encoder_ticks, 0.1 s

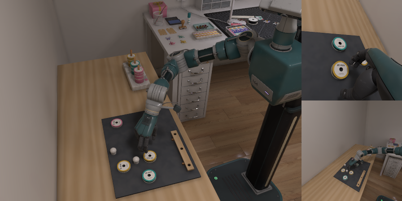R joints 61 35 -65 95 58 -63 14, 593 -25 67, 0 0 -100, 76 65 0, 63, tips 15 8 125, 23 86 125, 6 85 125, -10 40 66, -21 39 60. Torso joints 657. Base. Camera 825 700 948, -25 -72 -64, -94 34 -3
2738,2447,1310,3134,2711,1336,2211,63,15,8,125,23,86,125,6,85,125,-10,40,66,-21,39,60,657,0,0,2048

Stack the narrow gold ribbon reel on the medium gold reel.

2728,2402,1296,3094,2686,1352,2210,63,15,7,125,23,86,125,6,86,125,-10,40,66,-21,39,60,657,0,0,2048
